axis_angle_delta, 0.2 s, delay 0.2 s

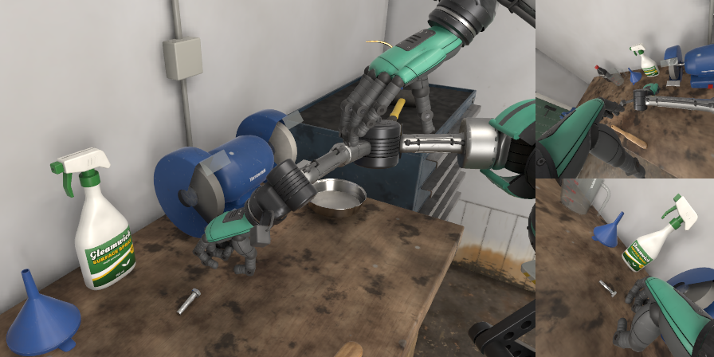R 688 -137 944, 3 -8 -100, 89 -44 6, 17, tips 17 24 106, 17 67 108, 6 44 74, -10 40 66, -22 39 60. L 459 -44 1230, 0 0 -100, -100 0 0, 96, tips 15 12 123, 21 -106 124, 4 -106 125, -13 -107 122, -28 -104 102. Camera 717 466 1444, -16 -87 -47, -98 18 -1

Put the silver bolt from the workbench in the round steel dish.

right position: 6.8 -0.2 -3.8; rotation: 0.89 0.43 0.12 3.7; gripper: 1.4; thumb: 0.1 0.3 0.1; index: 0.0 0.0 0.0; middle: 0.0 0.0 -0.1; ring: 0.0 0.0 0.0; little: 0.1 0.0 0.0
left position: 0.0 0.0 0.0
